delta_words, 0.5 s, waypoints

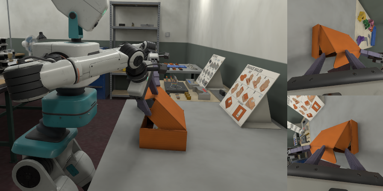R 34 243 957, 27 70 66, -27 71 -65, 82. L 60 243 1193, 12 71 -70, 13 -71 -70, 82. Base. Camera 421, 1 22 97, 100 -2 0

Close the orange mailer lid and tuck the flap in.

R left 26 down 11 away 2 tipnear 12 cw 13 tipleft 6 open 3 L left 26 down 11 away 3 tipaway 12 ccw 13 tipleft 3 close 1 B499500500
